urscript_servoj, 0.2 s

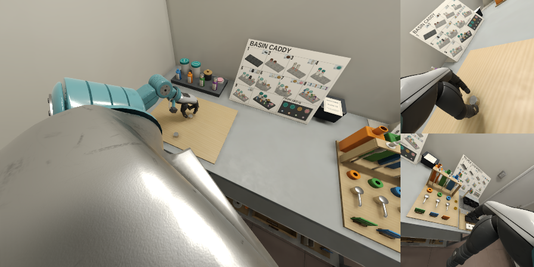R joints 37 60 0 120 61 -98 25, 461 -391 261, 0 -1 -100, 100 0 0, 96, tips 15 -12 123, 21 106 124, 4 106 125. L joints -27 37 38 122 53 -67 -7, 327 470 39, 0 0 -100, -100 1 0, 19, tips 15 -23 124, 16 -71 125, 6 -44 74. Torso joints 313. Base. Camera 106 59 538, 32 47 -82, 83 -56 0
servoj([0.6481, 1.0546, 0.0051, 2.0877, 1.0578, -1.7145, 0.4417]) # right
rq_move(0) # right
set_thumb([0.015, -0.012, 0.123]) # right
set_index([0.021, 0.106, 0.124]) # right
set_middle([0.004, 0.106, 0.125]) # right
servoj([-0.4774, 0.6373, 0.6643, 2.1279, 0.9299, -1.1636, -0.1221]) # left
rq_move(203) # left
set_thumb([0.015, -0.023, 0.124]) # left
set_index([0.016, -0.071, 0.125]) # left
set_middle([0.006, -0.044, 0.074]) # left
set_torso([0.313])
set_base([0.000, 0.000, 0.0000])

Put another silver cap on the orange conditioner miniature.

servoj([-0.4755, 0.6262, 0.6434, 2.0994, 0.9251, -1.1384, -0.1413]) # left
rq_move(219) # left
set_thumb([0.015, -0.027, 0.124]) # left
set_index([0.016, -0.067, 0.125]) # left
set_middle([0.007, -0.043, 0.074]) # left
set_base([0.000, 0.000, 0.0002])
